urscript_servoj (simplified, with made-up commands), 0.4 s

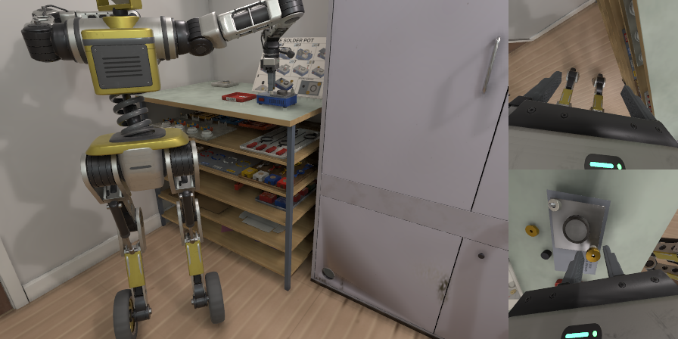R joints 47 115 -62 109 -78 73 -64, 252 -532 931, 0 0 -100, -87 49 0, 36. L joints 102 15 -90 95 -78 92 -100, 403 -1 1003, 0 0 -100, 0 -100 0, 110. Torso joints 385. Base. Camera -1044 -118 1156, 88 -22 -41, -26 -97 -3
right: servoj([0.8167, 2.0038, -1.0846, 1.9104, -1.3538, 1.2759, -1.1105])
right: rq_move(172)
left: servoj([1.7810, 0.2606, -1.5781, 1.6631, -1.3638, 1.5985, -1.7370])
left: rq_move(0)
set_torso([0.385])
set_base([0.000, 0.000, 0.0000])

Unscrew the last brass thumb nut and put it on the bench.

right: servoj([0.7549, 2.0229, -1.0498, 1.9127, -1.3278, 1.2422, -0.1485])
left: servoj([1.7828, 0.2605, -1.5766, 1.6621, -1.3619, 1.6003, -1.7376])
set_torso([0.384])
set_base([0.000, 0.000, -0.0002])
